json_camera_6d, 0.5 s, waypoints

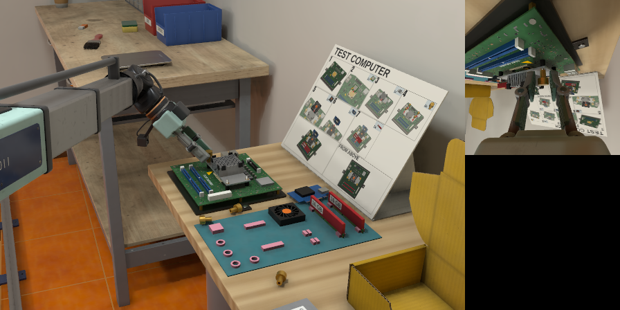R -69 -7 1378, 70 68 21, 13 -42 90, 23. Base. Camera 628, -1 -91 -42
{"arm": {"position": [-0.069, -0.007, 1.378], "rotation": [-0.704, 0.598, 0.384, 0.135, -0.419, 0.898], "gripper": 0.023}, "base": [0.000, 0.000, 0.000]}

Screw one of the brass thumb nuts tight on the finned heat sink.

{"arm": {"position": [-0.060, -0.011, 1.375], "rotation": [-0.980, 0.075, 0.187, 0.139, -0.421, 0.897], "gripper": 0.023}, "base": [0.000, 0.000, 0.000]}
